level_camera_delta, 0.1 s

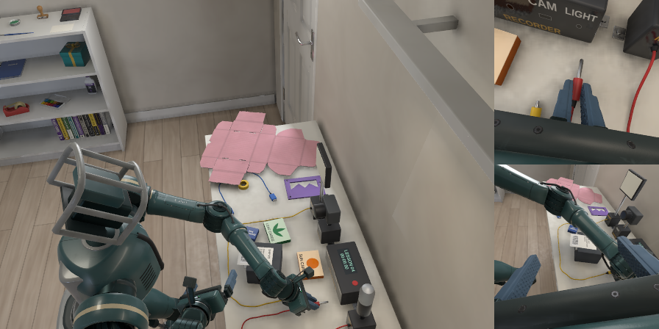R -158 1042 676, 19 39 90, 92 -40 -2, 110. L 123 1315 757, 59 80 13, 18 3 -98, 13. Base. Camera 1342, -4 68 73, 100 7 0

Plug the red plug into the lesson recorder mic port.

R500500500 L497459516500500500488 B500500500
